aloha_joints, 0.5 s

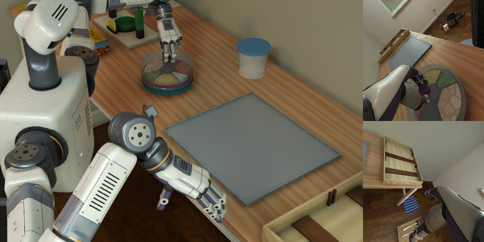R joints 93 73 -49 120 -93 102 -137, 437 -331 334, 0 0 -100, 100 0 0, 96, tips 15 -12 123, 21 106 124, 4 106 125, -13 107 122, -28 104 102. L joints 71 109 -81 74 135 -90 -102, 266 650 108, 0 0 -100, -43 90 0, 24, tips 15 -28 124, 24 -67 125, 3 -67 125, -10 -43 56, -22 -42 51. Torso joints 673. Base. Camera 507 -1153 1156, -8 80 -59, 100 10 -1
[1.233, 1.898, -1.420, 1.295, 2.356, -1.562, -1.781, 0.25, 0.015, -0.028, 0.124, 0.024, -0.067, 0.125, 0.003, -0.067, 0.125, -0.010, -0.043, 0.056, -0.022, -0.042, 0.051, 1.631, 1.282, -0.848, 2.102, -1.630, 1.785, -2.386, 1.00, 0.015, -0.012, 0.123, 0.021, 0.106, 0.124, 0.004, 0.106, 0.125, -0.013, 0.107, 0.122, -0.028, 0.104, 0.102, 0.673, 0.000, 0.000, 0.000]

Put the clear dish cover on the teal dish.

[1.230, 1.887, -1.474, 1.289, 2.372, -1.520, -1.818, 0.09, 0.018, -0.070, 0.103, 0.021, -0.044, 0.116, 0.005, -0.044, 0.114, -0.010, -0.042, 0.056, -0.022, -0.042, 0.051, 1.632, 1.280, -0.849, 2.102, -1.631, 1.786, -2.385, 1.00, 0.015, -0.012, 0.123, 0.021, 0.106, 0.124, 0.004, 0.106, 0.125, -0.013, 0.107, 0.122, -0.028, 0.104, 0.102, 0.673, 0.000, 0.000, 0.000]
